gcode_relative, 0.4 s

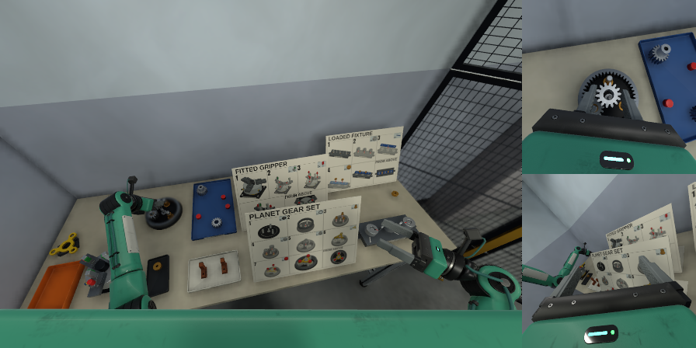R 364 -341 330, 61 79 -10, 69 -58 -43, 110. L 618 478 98, 58 -10 -81, -19 -98 -1, 46. Base. Camera 132 0 833, 67 0 -75, 0 -100 0

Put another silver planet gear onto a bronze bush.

T1 G91 G1 X-0.3 Y0.1 Z0.1
T2 G91 G1 X22.5 Y-3.8 Z-2.7 A0.0 B0.0 C0.0 S36.4
